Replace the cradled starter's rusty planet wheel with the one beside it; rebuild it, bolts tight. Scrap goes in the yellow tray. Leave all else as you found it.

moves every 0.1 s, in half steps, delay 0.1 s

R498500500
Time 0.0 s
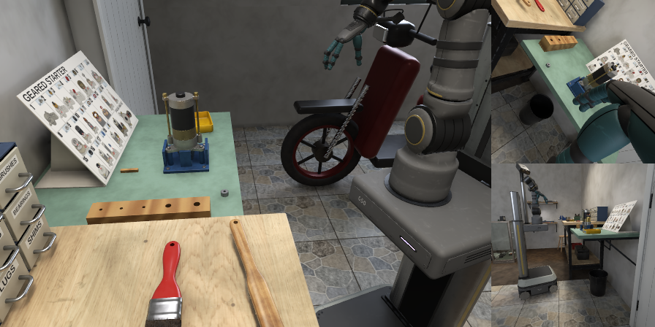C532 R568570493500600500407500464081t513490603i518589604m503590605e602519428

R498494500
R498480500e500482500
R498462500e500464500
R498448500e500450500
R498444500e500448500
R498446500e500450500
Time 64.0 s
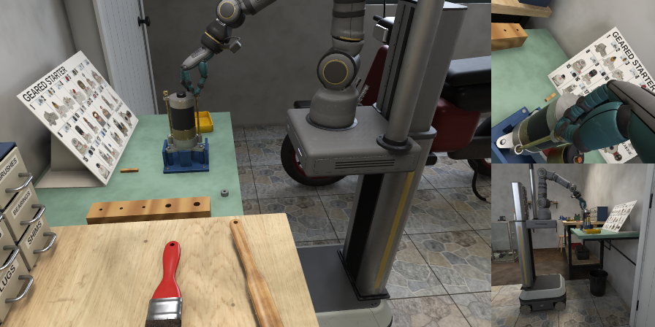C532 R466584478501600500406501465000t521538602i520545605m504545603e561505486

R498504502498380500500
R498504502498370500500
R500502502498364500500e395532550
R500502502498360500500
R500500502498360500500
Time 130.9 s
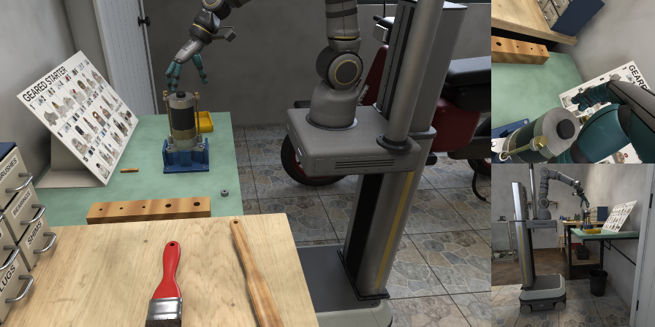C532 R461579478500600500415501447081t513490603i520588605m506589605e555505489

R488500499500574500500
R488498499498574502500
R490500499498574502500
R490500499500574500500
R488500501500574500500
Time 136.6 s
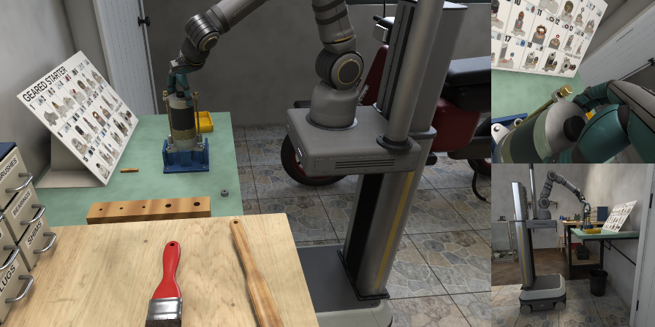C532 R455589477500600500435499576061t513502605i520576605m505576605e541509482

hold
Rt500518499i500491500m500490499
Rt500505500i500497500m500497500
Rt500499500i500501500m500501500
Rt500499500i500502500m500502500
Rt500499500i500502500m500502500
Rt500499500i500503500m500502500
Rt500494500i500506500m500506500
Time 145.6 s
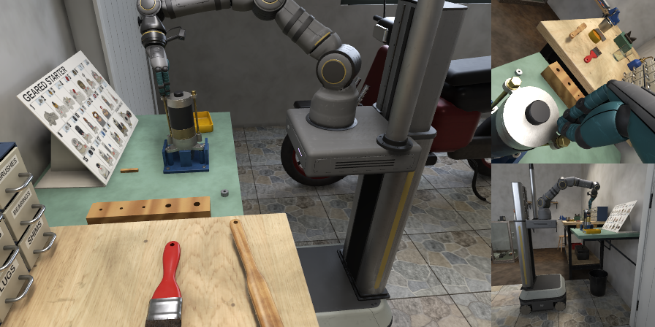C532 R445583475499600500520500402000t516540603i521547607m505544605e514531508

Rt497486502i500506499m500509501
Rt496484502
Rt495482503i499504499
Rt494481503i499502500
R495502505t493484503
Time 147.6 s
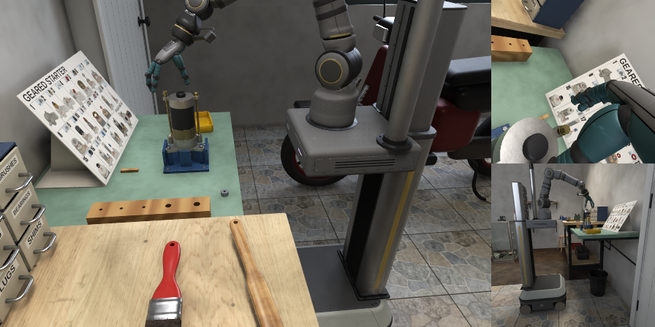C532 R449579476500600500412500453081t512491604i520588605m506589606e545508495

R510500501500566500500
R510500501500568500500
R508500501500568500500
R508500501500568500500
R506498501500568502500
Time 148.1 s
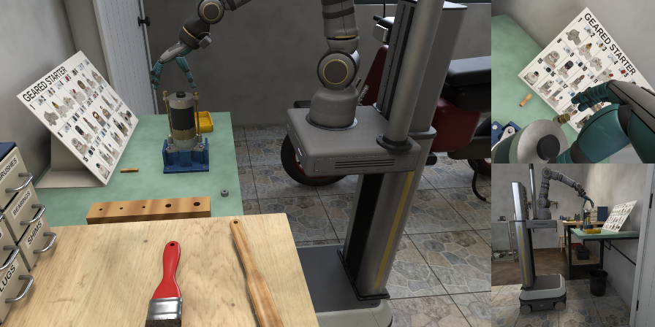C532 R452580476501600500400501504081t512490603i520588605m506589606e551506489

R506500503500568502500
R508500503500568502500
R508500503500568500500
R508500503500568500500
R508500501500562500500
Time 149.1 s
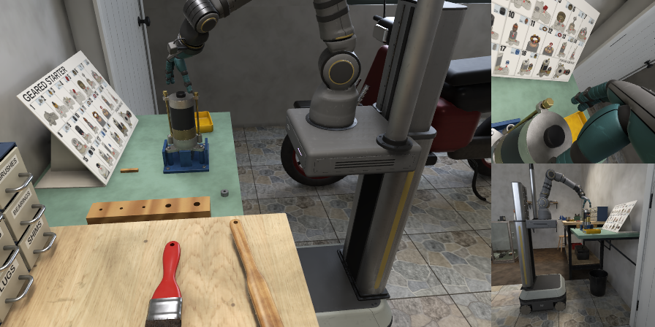C532 R455580477500600500435500576081t512490603i520588605m506589606e544508486

R500514502
R500528502
R500538502
R500538502
R500536502
R500534502
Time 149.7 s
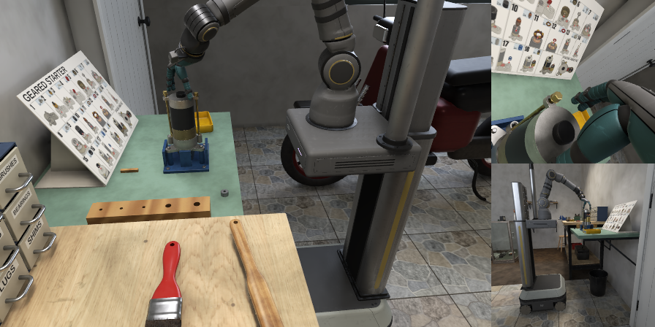C532 R455585477500600500435500576081t512490603i520588605m506589606e542508486

R500522500
R500510500
hold
R500500502t500506501i500495501m500498500
Rt500508501i500493501m500496500
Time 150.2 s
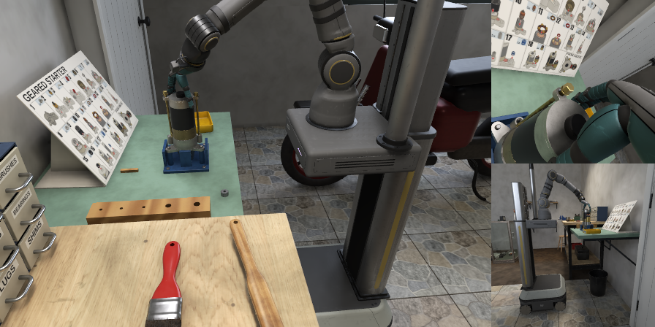C532 R455590477500600500435500576081t512490604i520588605m506589606e540509486

Rt500508501m500496500
Rt500505500i500495500m500496500
Rt500504500i500496500m500496500
Rt500504500i500496500m500496500
Rt500505500i500496500m500496500
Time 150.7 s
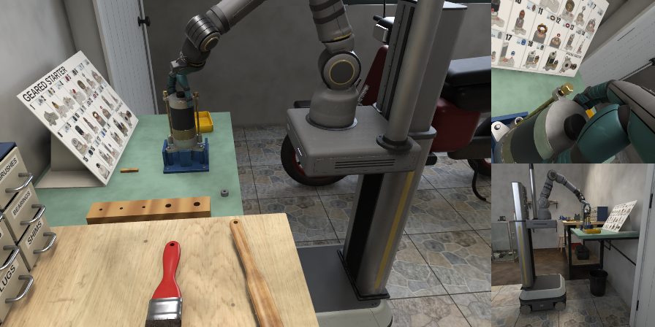C532 R455590477500600500435500576068t513500605i520579606m505583605e540509486

Rt500499500i500496500m500495500
Rt500499500i500501500m500495500
Rm500495500
Rm500495500
Rt500506501i500497500m500498500
Rt501516500i499492500m500494499
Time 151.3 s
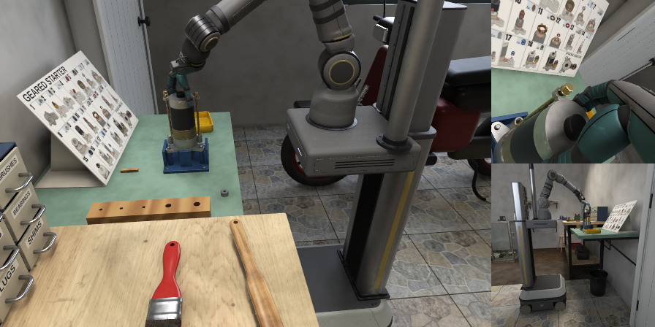C532 R455590477500600500435500576066t513499604i520579606m505577606e540509486

Rt501525499i499488500m500489499
Rt501526498i499488500m500487498
R498496502t501526498i499487500m500486498
R498490502
R498486502
R500484500i499487500
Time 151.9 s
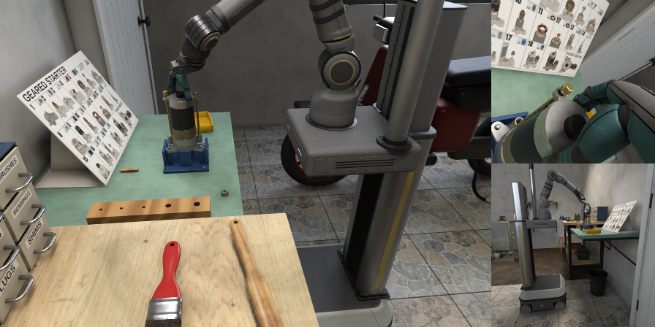C532 R455590477500600500435500576061t513502605i520576605m505576605e540509486

R500484500
hold
hold
hold
hold
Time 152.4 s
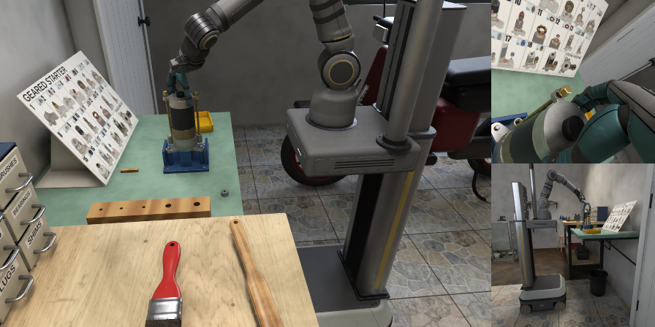C532 R455589477500600500435500576061t513502605i520576606m505576605e540509486

R500494502
R500496502
R500500502
R500502500
R500504500t499526497
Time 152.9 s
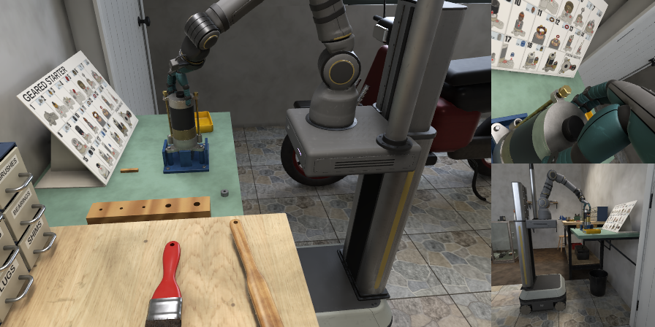C532 R455589477500600500435500576061t513502605i520576606m505576605e540509486

R500506500
hold
hold
hold
Rt500518499i499491500m500490499
Rt500505500i500497500m500497500
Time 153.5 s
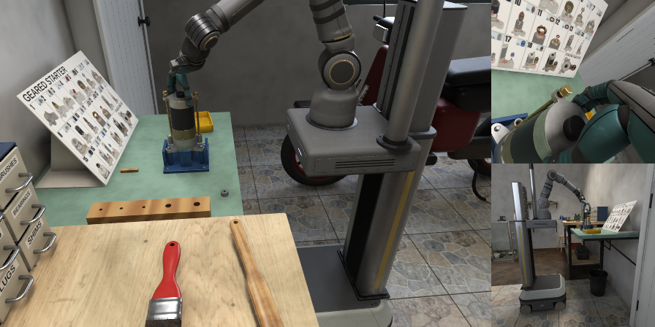C532 R455589477500600500435500576061t512503605i520576606m505576605e540509486

Rt500499500i500501500m500501500
Rt500499500i500502500m500502500
Rt500499500i500502500m500502500
Rt500498500i500502500m500502500
Rt500494500i500506500m500506500
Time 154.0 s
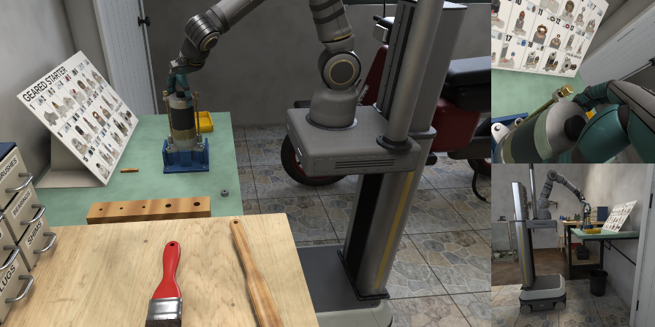C532 R455590477500600500435500576066t512500604i520578605m505578605e540509486

Ri500506500
hold
hold
R500494502
R500472502
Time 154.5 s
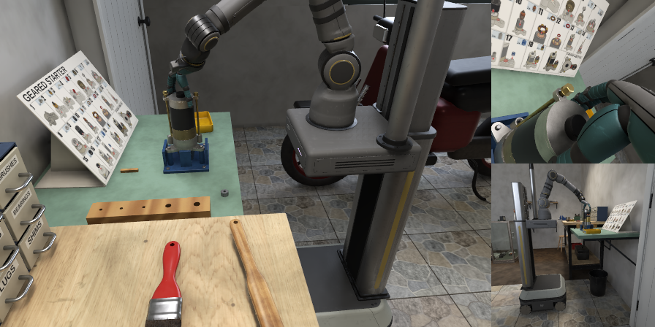C532 R455590477500600500435500576078t512494604i521584605m505584605e540509486

R498450502t500504500i499497500m500496500
R496442502t500510500i499491500m500491500
R492448501t500513500i500488500m500488500
R492468501t500512500i500489500m500488500
R492484501t500512500i500489500m500488500
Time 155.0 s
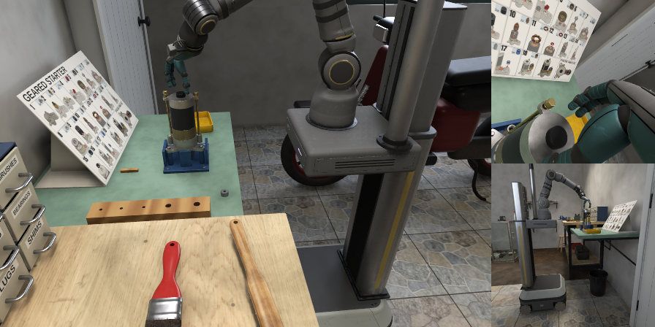C532 R454580477500600500435500576058t513504604i520575605m505575605e543508486

R492496501t500513500i500488500m500488500
R490498501t500512500i500488500m500488500
R490500499t500510500i500488500m500488500
R490500499t500510500i500494500m500495500
R492500501t500503500i500494500m500495500
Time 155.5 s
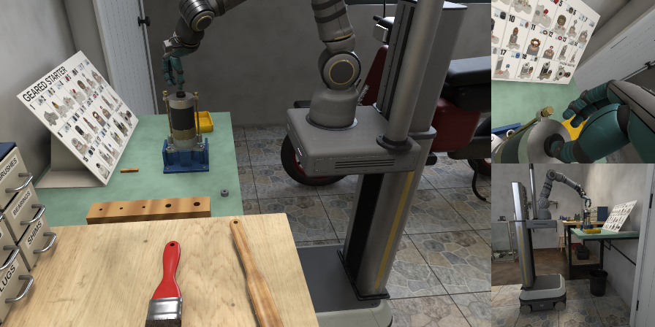C532 R453579476500600500435500576025t512520605i520558606m505557605e542508486

R490498501t500504500m500497500
R490498501t501502499i500497499m500498499
R490500499t501511497i499494498m500494498
R492500501t500502500i500498500m500499500
R492500501t501509498i499495499m500496499
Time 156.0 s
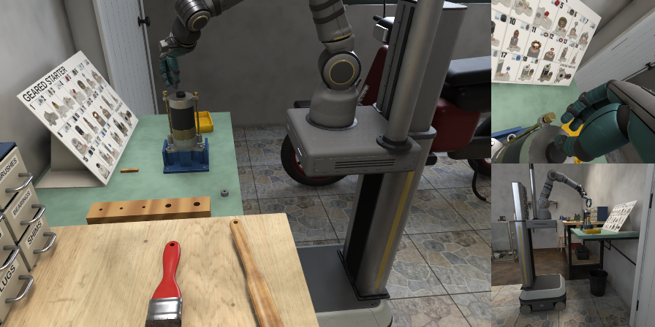C532 R450579476500600500435500576011t513528603i520551604m505552604e540509486

R490500501t499496501i501502501m500502501
R490500499
R490500499
R490500501t500497501
R490500501i500501500
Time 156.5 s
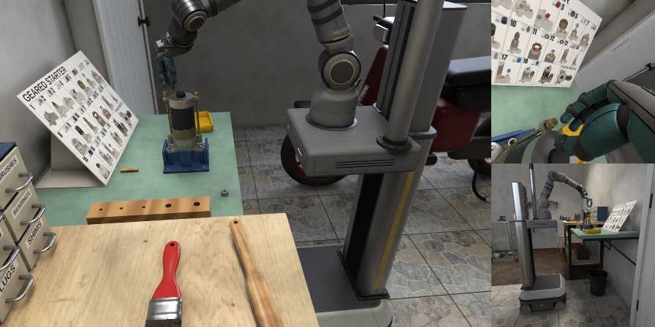C532 R448579476500600500435500576014t512526604i520552605m505553605e538510486

R490500501e489506507
R490500499
R490498501
R492498501
R492500501
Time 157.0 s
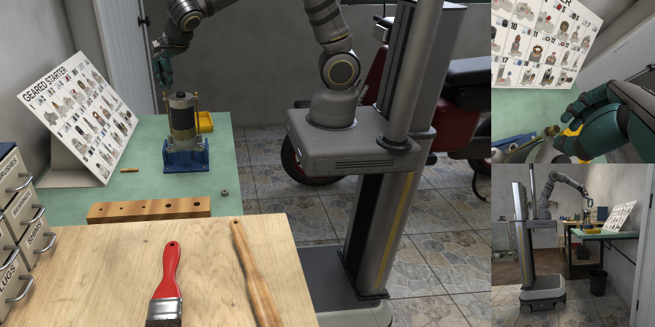C532 R446579476500600500435500576015t513525605i520553605m505553605e536511487

R490500501
R490500499
hold
hold
hold
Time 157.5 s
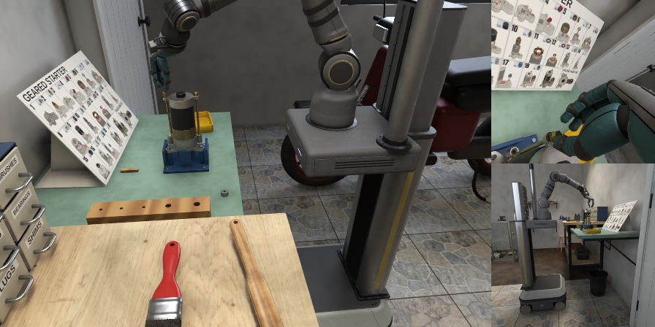C532 R445579476500600500435500576015t513525605i520553605m505553605e534512487

R500508502500510500500
R500516502500518500500
R498516502500516500500
hold
hold
hold
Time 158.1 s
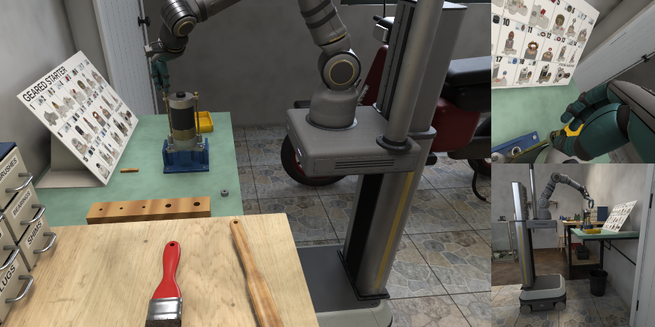C532 R444581476500600500442500581015t513525605i520553605m505553605e532513487

R502510500
R502520500
R500522500
R498514502t500503500i500497500m500498500
R500506502t500506500i500495500m500495500
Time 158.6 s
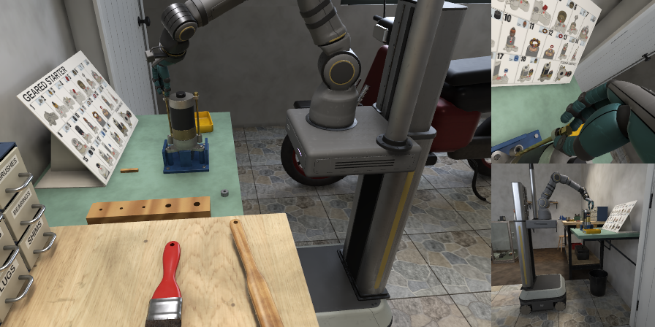C532 R445584476500600500442500581015t513525605i520553605m505553605e531513486

R500502502
Rt500505500i500495500m500495500
Rt500500499i500495500m501500500
Ri500495500
Rt500503499m500498499
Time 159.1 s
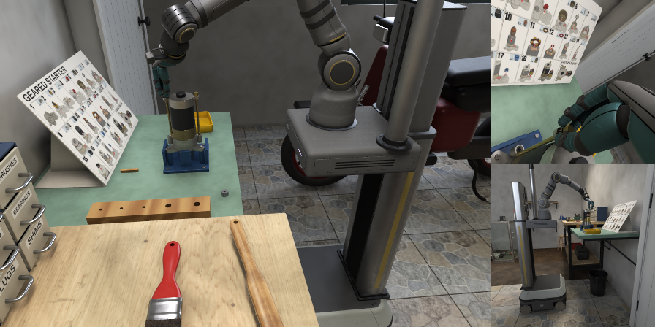C532 R445585476500600500442500581007t513528605i521546606m505550606e531514486

Rt500509498i499499499m500495498
Rt501513497i498497498m499494498
hold
R500500502500494500500t500510497m499494498
R500500502500454500500t499510497i500497499m500492497
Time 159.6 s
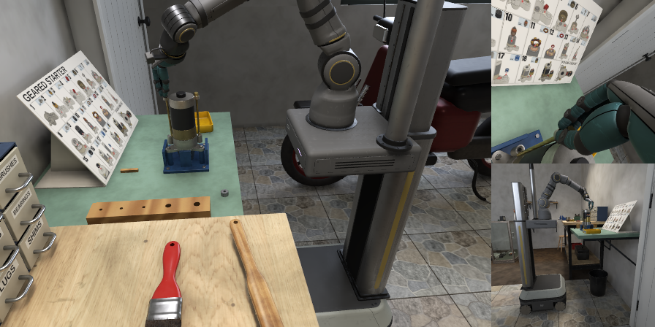C532 R445584476500600500441500581003t515532604i519544605m505550606e531514486

R502500502500412500500t498511496m500491496
R502500502500388500500t497512496i499497499
R502500504500386500500t496511496
R502500504500390500500
R499502506500394500500t498509497m500494498e512500554
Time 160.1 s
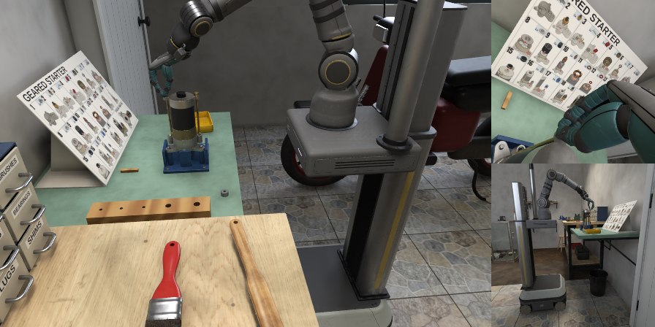C532 R445584475501600500403501525000t516535604i519544605m505548605e540509490

R499504508500396500500t498506498i500497499
R499502508500388500500
R497500506498376502500t496506498i499494498m499494498
R497498508498368502500t496507497
R497496510496366502500t496505498
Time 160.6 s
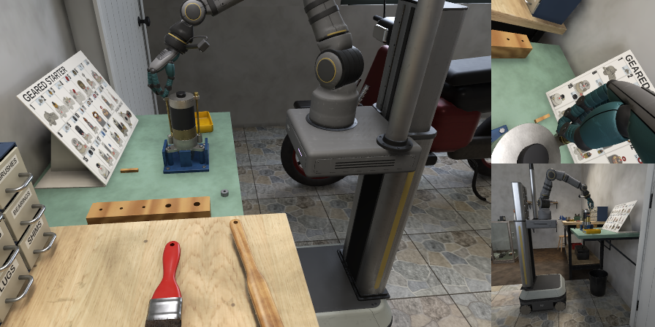C532 R445584474501600501420502440000t518539603i520546606m505545604e538514509

R497498510498366502500t496501500i499495499m500499500
R495500509498372502500i499494498
R495500509498408500500t496502499m500498499
Rt496503499i499492497m500497499
R497498506500486500500t496504498i498491497m500497498
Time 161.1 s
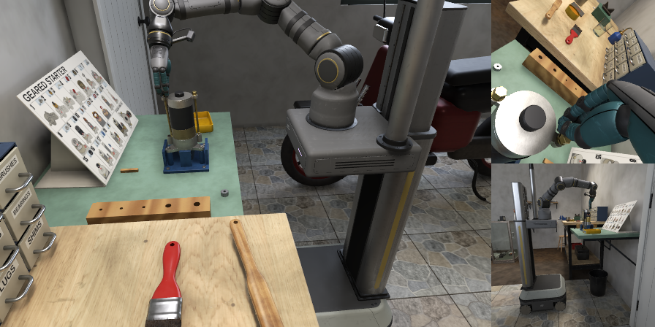C532 R445584475500600500498500400000t518540602i520547606m505544604e519535522

R497498506t496504498m500497499
Rt497505498i498490497
Ri498490496m500497498
hold
Rt498505498m500496498
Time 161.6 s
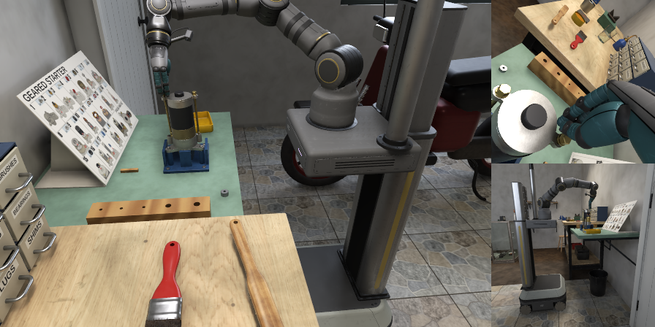C532 R445583475500600500501500400000t516542602i521546606m505543604e517537521

Rt498503499i497492497m500497499
Rt497495501i498498499m500503501
Rt497486502i499504499m500508501
Rt497483503i499505499m500510501
Rt496481503
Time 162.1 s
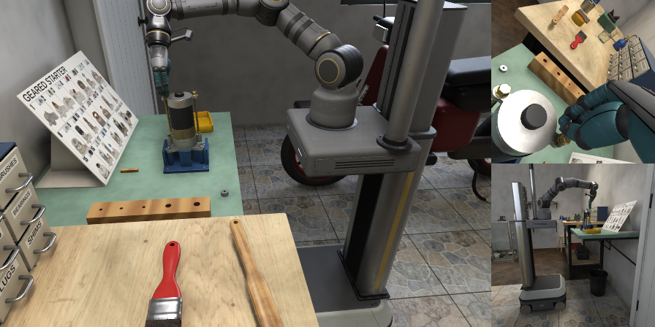C532 R445583475500600500501500400000t517541601i520549606m506547604e517537521

Rt495481504i500503500
Rt493482503
Rt493488501
R500494500500516500500t498499500
R502482500500546500500t501504500e540466515
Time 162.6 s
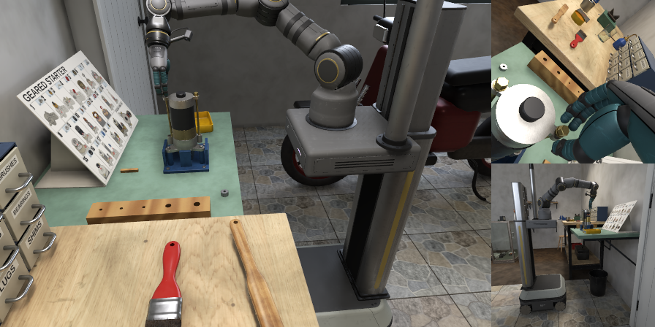C532 R445584476500600500500500400021t511519605i520553605m506553605e517537521

R504476500500568500500t502500500i500507500m500507500e561446515
R508480501500574500500t501492500i500513500m500512500
R508488501500570500500t501485500i500517500m500517500
R508494501500566500500t500482500i500518500m500518500
R508496501500562500500t500481500i500518500m500519500
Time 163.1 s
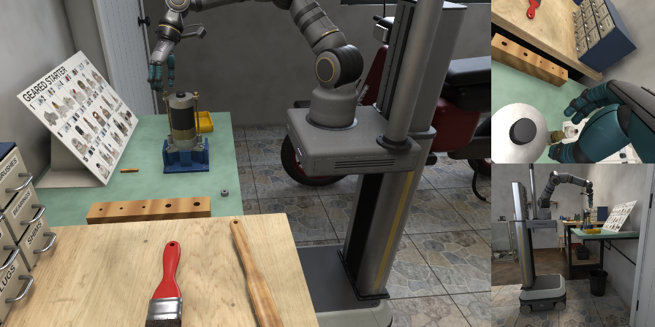C532 R446580476500600500451500413041t513513605i520566606m506566605e529526522

R508498501500560500500t500481499i500516500m500519500
R510498501500560500500t500486499i500514499m500514500
R510498501500560500500
R512498503500560500500
R512500501500560500500
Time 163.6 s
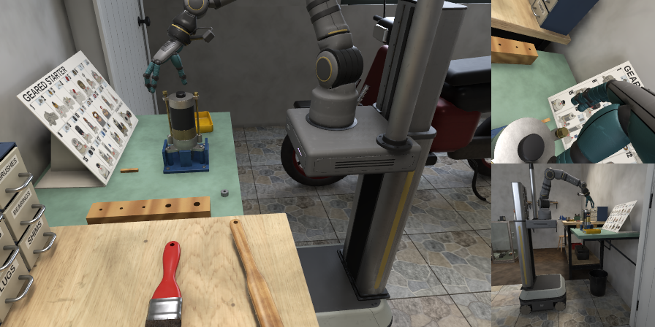C532 R448579476500600500416500445081t512491604i520588605m506588605e541513512

R512500501500562500500
R512500501500562500500
R512500501500560500500
R512500501500560500500
R510498501500560500500
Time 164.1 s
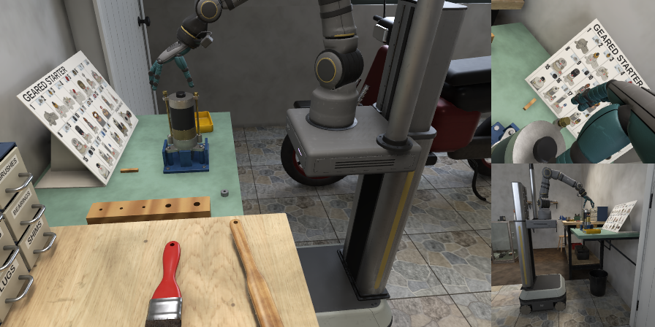C532 R451580476500600500400500491081t512491604i520588605m506589605e549507494

R508498501500562500500
R506500501500562500500
R506500501500562502500
R508500503500562502500
R508498503500562500500
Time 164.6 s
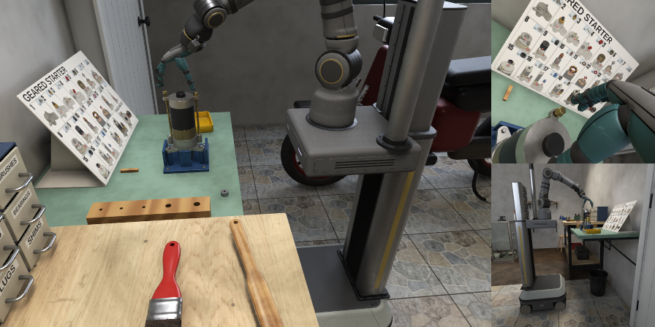C532 R453579477500600500408500538081t512491604i520588605m506589605e550506490

R508500501500562500500
R508500501500562500500
R508502503500550500500
R506500503500530500500
R502500500
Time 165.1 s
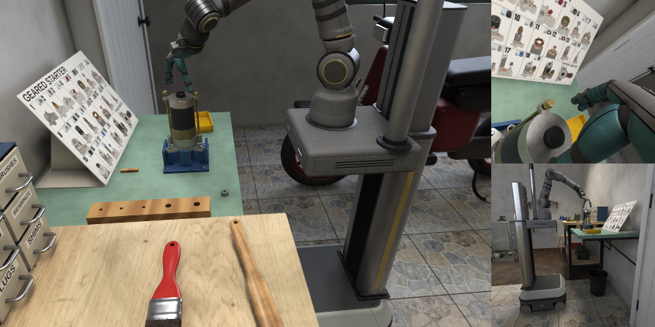C532 R455580477500600500433500575081t512491604i520588605m506589605e543508490

hold
hold
hold
R500514502
R500528502e487506510
R500538502
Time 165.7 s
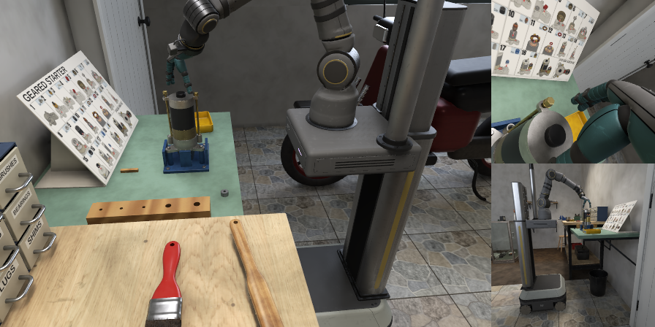C532 R455581477500600500435500576081t512491604i520588605m506589605e542508490

R500540502
R500538502
R500534502
R500522500
hold
